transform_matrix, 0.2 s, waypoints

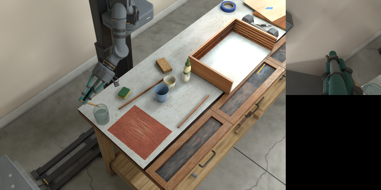R 407 -595 254, 1 -86 -51, -100 -2 2, 13. Base. Camera 1262 -990 1421, -45 42 -79, 70 71 -3
matrix: 0.030 -1.000 0.007 0.407 -0.510 -0.021 -0.860 -0.595 0.860 0.023 -0.510 0.254; gripper: 0.013
base: 0.000 0.000 0.000

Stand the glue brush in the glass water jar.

matrix: 0.030 -1.000 0.007 0.406 -0.509 -0.021 -0.860 -0.594 0.860 0.022 -0.510 0.252; gripper: 0.000
